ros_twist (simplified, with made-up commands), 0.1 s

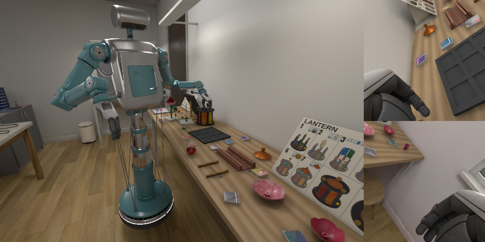R 399 -387 242, 0 0 -100, 97 -25 0, 30, tips 15 25 124, 21 69 125, 4 70 126. L 295 491 152, 0 0 -100, -99 15 0, 16, tips 15 -25 124, 15 -69 126, 6 -43 74. Base. Camera 1021 -691 499, -62 72 -31, 77 64 -3

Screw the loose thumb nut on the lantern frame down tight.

right_twist: {linear: {x: 0.000, y: 0.000, z: 0.000}, angular: {x: 0.00, y: 0.00, z: 0.00}}
right_gripper: {position: 0.030}
right_thumb: {thumb_x: 0.000, thumb_y: 0.000, thumb_z: 0.000}
right_index: {index_x: 0.000, index_y: 0.000, index_z: 0.000}
right_middle: {middle_x: 0.000, middle_y: 0.000, middle_z: 0.000}
left_twist: {linear: {x: -0.008, y: 0.034, z: -0.002}, angular: {x: 0.00, y: 0.00, z: 0.00}}
left_gripper: {position: 0.016}
left_thumb: {thumb_x: 0.000, thumb_y: 0.000, thumb_z: 0.000}
left_index: {index_x: 0.000, index_y: 0.000, index_z: 0.000}
left_middle: {middle_x: 0.000, middle_y: 0.000, middle_z: 0.000}
cmd_vel: {linear: {x: 0.000, y: 0.000}, angular: {z: 0.00}}
